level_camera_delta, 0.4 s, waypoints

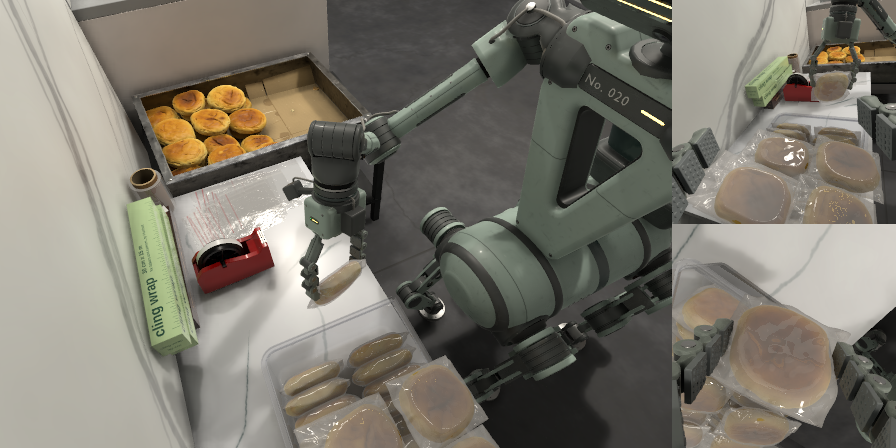R -14 565 328, -3 96 -29, 71 22 67, 88. L 164 427 1, -73 14 67, 68 -5 74, 116. Camera 729, -2 79 62, 100 2 0

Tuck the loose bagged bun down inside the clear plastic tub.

R522504449492531469499 L500500500
